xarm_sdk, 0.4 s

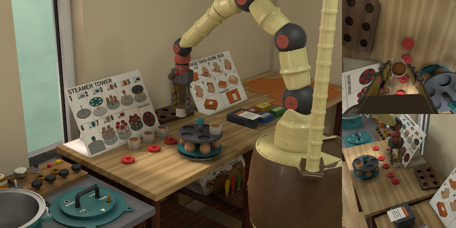R 544 -286 129, 1 0 -100, -94 33 -1, 48. Base. Camera 76 1824 928, 22 -91 -36, -97 -24 0
arm.set_servo_cartesian([543.6, -286.1, 128.7, -179.3, 0.0, -109.1])
arm.set_gripper_position(309)
base.move(0.0, 0.0, 0.0)

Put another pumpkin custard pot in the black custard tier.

arm.set_servo_cartesian([474.3, -225.1, 155.6, -180.1, 0.2, -101.0])
arm.set_gripper_position(278)
base.move(0.0, -0.1, 0.0)
